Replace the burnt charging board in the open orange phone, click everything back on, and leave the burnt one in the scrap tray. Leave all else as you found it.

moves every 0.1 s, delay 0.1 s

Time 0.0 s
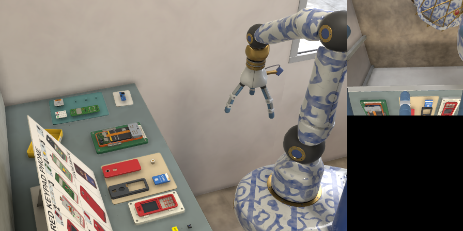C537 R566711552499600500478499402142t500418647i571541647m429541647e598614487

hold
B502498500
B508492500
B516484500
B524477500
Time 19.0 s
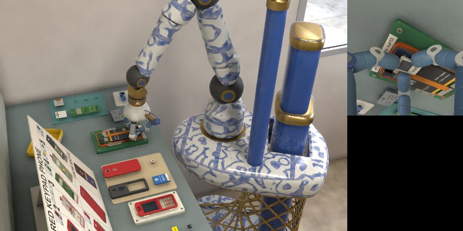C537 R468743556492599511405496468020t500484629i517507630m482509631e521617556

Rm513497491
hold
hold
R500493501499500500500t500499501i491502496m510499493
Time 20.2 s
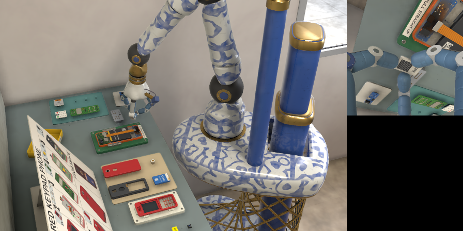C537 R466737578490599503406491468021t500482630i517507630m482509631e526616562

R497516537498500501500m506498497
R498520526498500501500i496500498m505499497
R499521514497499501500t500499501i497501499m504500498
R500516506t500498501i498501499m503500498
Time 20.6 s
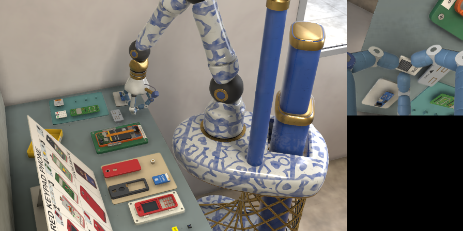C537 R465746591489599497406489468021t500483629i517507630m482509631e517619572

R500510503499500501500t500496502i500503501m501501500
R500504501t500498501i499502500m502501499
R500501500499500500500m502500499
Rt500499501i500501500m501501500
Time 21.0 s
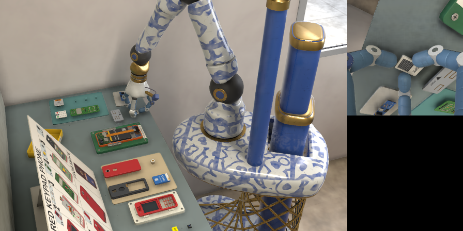C537 R465748592488599496406488468024t500480631i517509630m482510631e515621574

Rt500497501i502502501m498502501
Rt500495502i504503502m496503502
Ri505503502
hold
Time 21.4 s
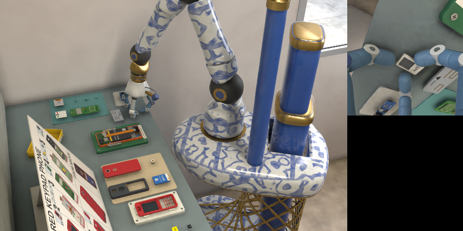C537 R465748592488599496406488468032t500476633i520511632m479512632e515621574

Rt500499500i502501501
hold
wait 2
R500493500501500498500
R500485499501500497500t500503500i497499500m503499500
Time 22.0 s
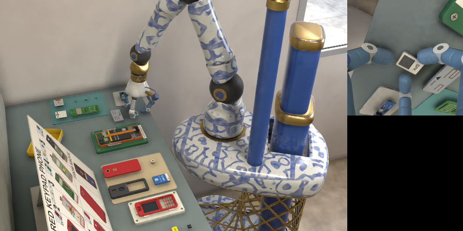C537 R465748592488599496406488468034t500475633i522513633m478513633e515621574

R499478493502500495500t500506500i495498500m504497500
R499476485502500494500m504497500
R500482471502500493500t500500499i499499499m501499499
R500490460502500493500t500504497i493496495m507496495
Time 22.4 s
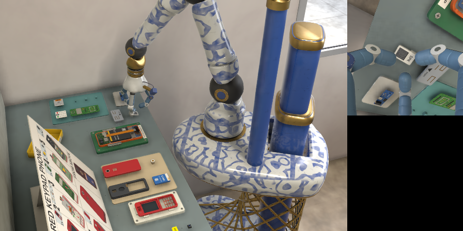C537 R465739588496600498405496468025t500480632i518511633m481510633e520618567

R500496455502500494500t500500501i498499500m502499500
R500500455502500494500t500503499i494497498m506497498
R501504460502500493500t500508496i488493493m512493493
R500508468501500493500t500500501i501501501m499501501
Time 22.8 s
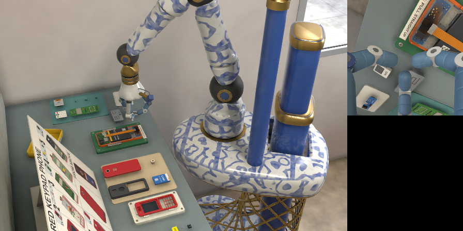C537 R466738569505600502405506468018t500481632i514508631m486508631e518618561

R500510479501500495500t500498502
R500509488501499496500m492505505
R500506495
hold
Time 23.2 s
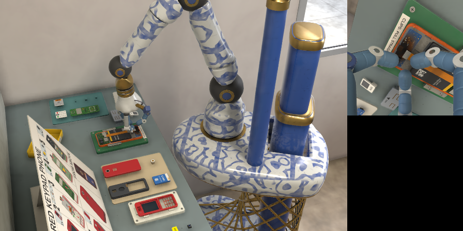C537 R466741561513599505406514468020t500481633i515509632m485509632e512620559

hold
hold
R500502499
R500505499
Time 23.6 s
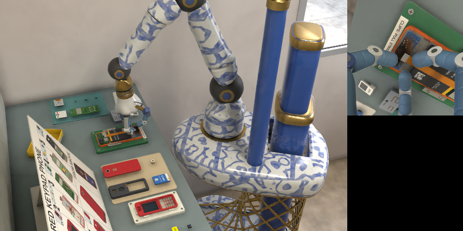C537 R466742561513599504406514468021t500481633i516510632m484510632e512620559

R500506499
R501506500
hold
R500501500
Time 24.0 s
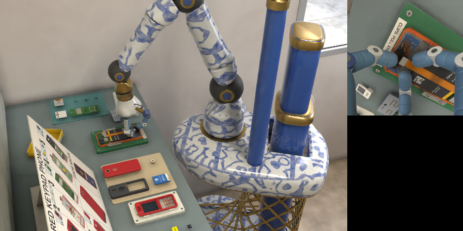C537 R466744561513599504406514468021t500481633i516510632m484510632e510621559

hold
Rt500506500i496497501m504498501
hold
Ri496497500
Rt500504500i495497500m505497500
